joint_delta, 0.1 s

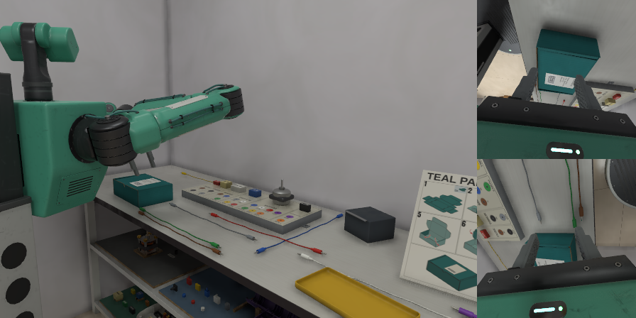R joints 106 28 -96 139 87 -94 44, 385 -96 966, 30 -13 -94, -86 39 -33, 60. L joints 91 48 -86 89 117 -87 -74, 606 224 965, -20 -42 -89, 90 -43 0, 60. Torso joints 559. Base. Camera -639 -919 1254, 90 39 -19, 40 -92 1

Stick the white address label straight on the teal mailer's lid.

done
